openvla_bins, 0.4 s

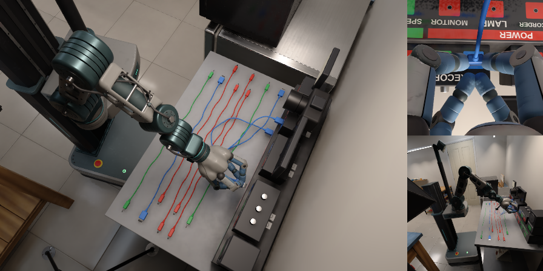R 110 140 910, 70 54 46, 70 -63 -33, 13, tips 0 -22 156, 23 0 156, 0 9 151, -10 0 151. Base. Camera 1035, 2 -38 -93

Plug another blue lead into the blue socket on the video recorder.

136 134 131 128 128 128 0 128 128 128 128 128 128 128 128 128 128 128 128 128 128 128
